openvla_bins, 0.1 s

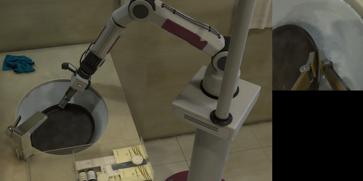R -332 59 2050, -56 72 41, -7 -53 84, 7. Camera 2131, 4 -76 -65

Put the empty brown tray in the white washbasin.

128 130 129 128 128 128 1
